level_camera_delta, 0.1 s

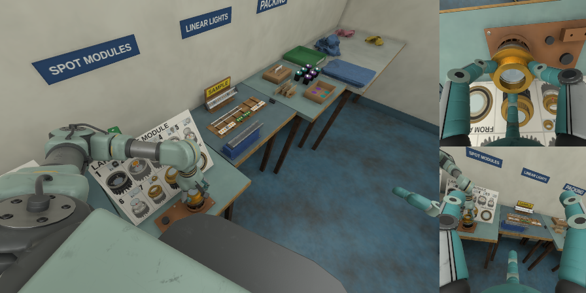R 351 272 157, -63 8 77, 77 22 61, 142, tips 0 -82 147, 71 41 147, -71 41 147. L -104 646 318, 0 100 1, -34 1 -94, 52, tips 0 34 146, 30 -17 146, -29 -17 146. Base. Head 25 50. Camera 757, 0 77 64, 100 0 0

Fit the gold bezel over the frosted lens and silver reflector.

R500500500500500500500t500500500 L500506499500481500485t500478492i472517486m527518486 B500500500
